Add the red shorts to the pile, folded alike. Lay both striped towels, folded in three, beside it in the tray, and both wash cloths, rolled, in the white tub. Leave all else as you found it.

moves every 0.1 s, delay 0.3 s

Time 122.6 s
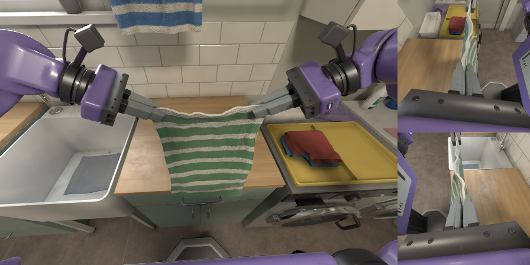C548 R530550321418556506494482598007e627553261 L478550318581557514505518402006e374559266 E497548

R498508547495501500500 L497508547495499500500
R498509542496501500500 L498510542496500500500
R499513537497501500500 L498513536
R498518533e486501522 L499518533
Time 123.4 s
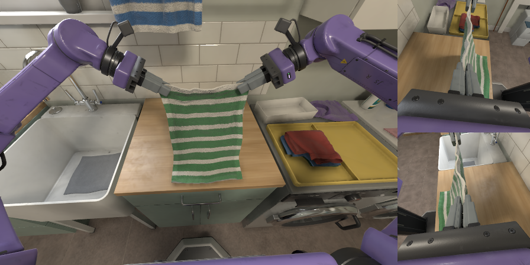C548 R528558350418557500494492599007e615546280 L477558347581557509505509401006e385560281 E497548

R498536526 L499536526
R498536525 L498536525
R499534525501500500500 L499534524501499500500
R499532524503500500500 L499533524502499500500
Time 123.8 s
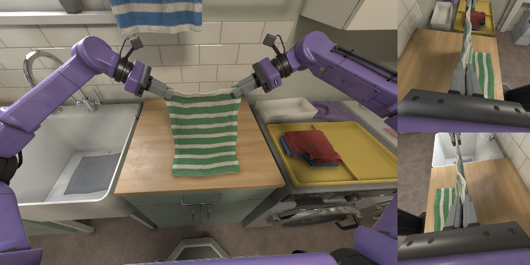C548 R528567358418557500494491599007e611549285 L476568355582557509505509401006e388564284 E497548

R499530524504501500500 L498531524503499500500
R499530523505501500500e491514514 L498530523504500501500
R499529523505501500500e491515513 L498529522505500501500
R499529522505500500500 L499528522505500501500
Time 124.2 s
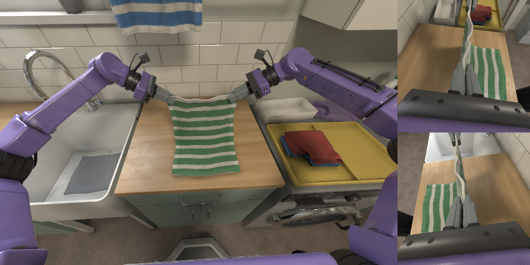C548 R527580367418557501494489599007e608552290 L476580364582557511506511401006e390568287 E497548

R499529521505500500500 L499528521505500500500
R499528520505500500500 L499527520505500500500
R499524517505500500500 L499524517505500500500
R500518513 L499519513
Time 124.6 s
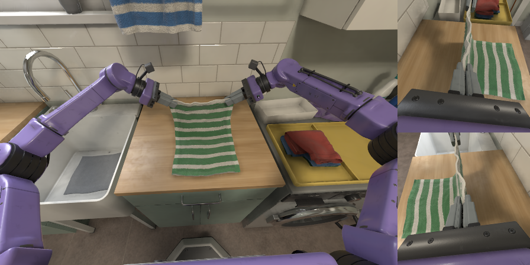C548 R527590375418557505494484599007e604557295 L475590372581557513505516401006e394572290 E497548

R500511507 L500512508503500500500
R500505503501501500500
hold
R500500500
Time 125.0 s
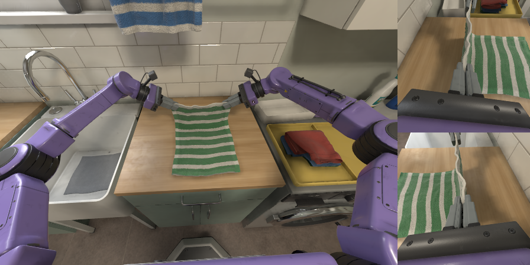C548 R527597380418556507494480598007e602560297 L475597376581556516505520402006e396575292 E497548

hold
hold
hold
hold
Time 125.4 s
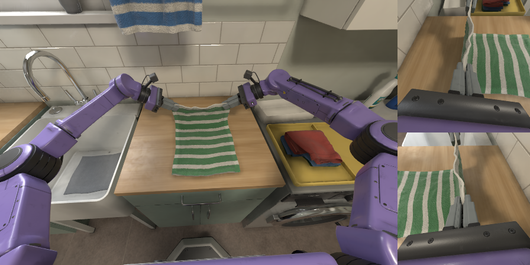C548 R527597380418556508495479598007e602560298 L475597377581556516505521402006e396575292 E497548

hold
R501504498503500500500 L500504498502500500500
R501510495506500501500 L501510496505500501500
R503518492509500501500 L502518492509500501500
R504523489512500501500 L503523489512500501500
R504525487514500501500 L504525487514500500500
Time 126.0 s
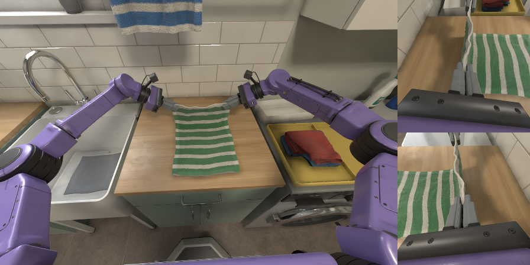C548 R527598380418556509495478597007e603561297 L475598377581556517505522403006e395576291 E497548

R503526485514500500500 L504526485514500500500
R503525484512500500500e520517483 L503525483512500500500
R503524483510500500500e518514483 L503524482510500500500
R503524481508500501500e517515483 L502523481508500501500
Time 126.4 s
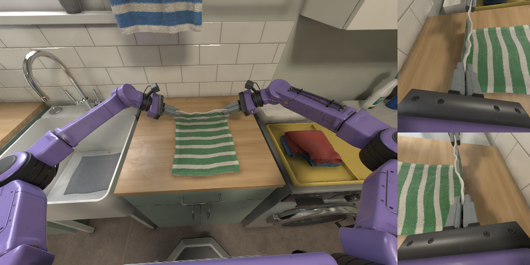C548 R528606376417553517495463593007e610564292 L476606373581553525505537407006e390581286 E497548

R503523480508500501500 L503523480508500501500
R503522478507500500500 L502522478508500501500
R503521478507499500500 L502521477507500500500
R502518480506500500500 L501518480506500500500
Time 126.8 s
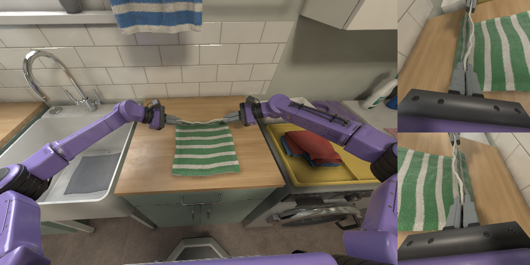C548 R529614370417551523496453588007e616569286 L477614367580551531505547412006e385585281 E497548

R501514484505500500500 L501514484505500500500
R501508490 L501509490
hold
hold
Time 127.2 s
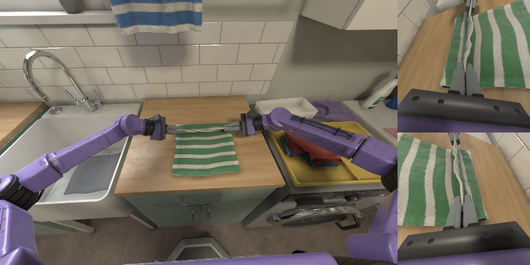C548 R529620364417549526496447585007e620572281 L478620361580549535505553415006e381588276 E497548

hold
hold
hold
R500500498501500500505 L500499498500500500510
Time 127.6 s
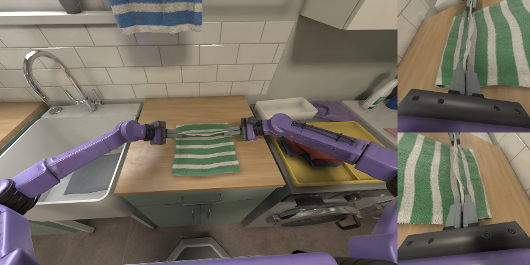C548 R530621362417549527496446584007e620572280 L478622359580548536505554416006e381588275 E497548

R500500496500500500517 L500499496500500500519
R501499493 L500499493
R502498491 L498499491499500500500
R508498490498500500500 L493499489
R514499489 L487499488498500500500
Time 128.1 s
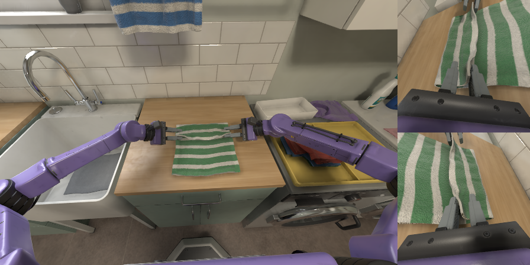C548 R530622361417549527495446584024e621572279 L478621358580548536505554416025e380588274 E497548

R521499489497500500500 L480499487497501500500
R527499489497500500500 L474499486497501500500
R528499490 L474499487497501500500
R525499492498499500500 L476499489
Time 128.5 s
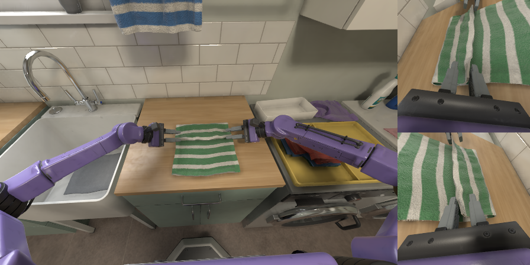C548 R532621358417549526496447585024e623572275 L475621354580549535505553415025e377587270 E497548

R516499495 L485499493
R508500498 L492500497499500500500
hold
hold
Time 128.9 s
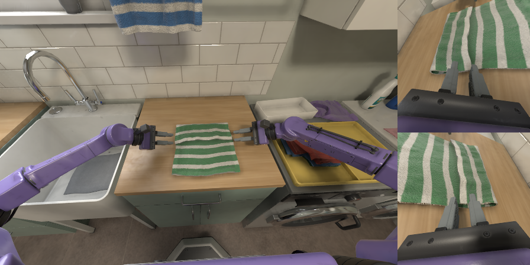C548 R542621355417550525495449586024e626572270 L466621350580550533504551414025e373585264 E497548

hold
hold
R501493492496500500503 L500493492497500500503
R501486484492500500506 L500486484493500499505
